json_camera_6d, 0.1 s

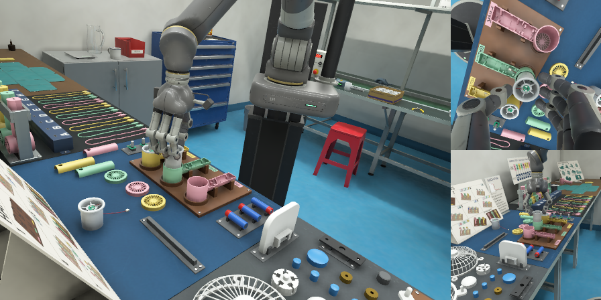R -143 -13 892, -12 91 40, -38 33 -86, 52, tips 0 -38 176, 30 32 178, 0 37 179, -30 32 178. Base. Camera 502, 12 -90 -42
{"arm": {"position": [-0.143, -0.013, 0.892], "rotation": [0.918, 0.251, -0.306, -0.378, 0.330, -0.865], "gripper": 0.052, "thumb": [0.000, -0.038, 0.176], "index": [0.030, 0.032, 0.178], "middle": [0.000, 0.037, 0.179], "ring": [-0.030, 0.032, 0.178]}, "base": [0.000, 0.000, 0.000]}

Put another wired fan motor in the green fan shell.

{"arm": {"position": [-0.143, -0.012, 0.892], "rotation": [0.928, 0.242, -0.283, -0.354, 0.337, -0.872], "gripper": 0.037, "thumb": [0.000, -0.032, 0.175], "index": [0.030, 0.032, 0.177], "middle": [0.000, 0.029, 0.178], "ring": [-0.030, 0.031, 0.178]}, "base": [0.000, 0.000, 0.000]}
